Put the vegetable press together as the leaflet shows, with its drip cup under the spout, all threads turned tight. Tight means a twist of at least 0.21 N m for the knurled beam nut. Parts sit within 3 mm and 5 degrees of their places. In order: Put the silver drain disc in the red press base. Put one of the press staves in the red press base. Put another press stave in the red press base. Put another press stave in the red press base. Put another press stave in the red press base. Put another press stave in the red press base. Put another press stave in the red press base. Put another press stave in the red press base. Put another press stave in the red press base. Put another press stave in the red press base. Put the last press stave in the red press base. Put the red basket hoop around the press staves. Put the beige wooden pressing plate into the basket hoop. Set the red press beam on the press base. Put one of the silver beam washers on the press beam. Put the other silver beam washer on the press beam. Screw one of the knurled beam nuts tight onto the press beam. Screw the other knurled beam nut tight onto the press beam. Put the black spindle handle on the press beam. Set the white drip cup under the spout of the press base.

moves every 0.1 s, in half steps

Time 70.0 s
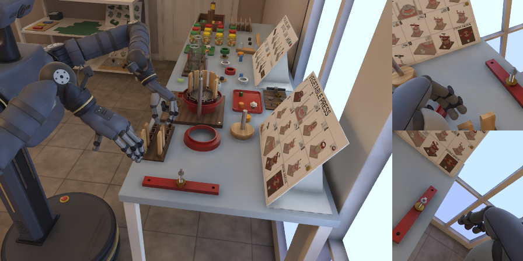C537 R456625391500600500599500486096t515488623i521606624m504606625r487607622l472604602e389613335 L478645452494590457401500515020t514470625i524436626m506436626r490460566l478461559e443604558

L497504495
hold
hold
L500514500
L502530499498500499500
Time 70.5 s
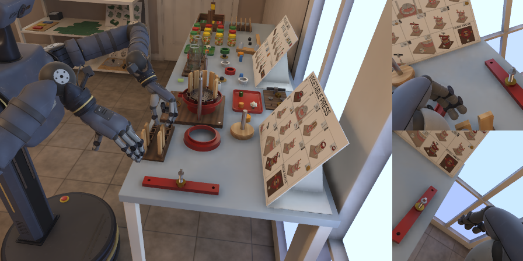C537 R456625391500600500599500486096t515488623i521606624m504606625r487607622l472604602e389613335 L478646452494590457401500514019t514470625i524436626m506436626r490460566l478461559e443605557

L502536501
L500532500t501495500i500505500m500505500
L500518500t501494500i500506500m500506500
Lt500494500i500506500m500506500
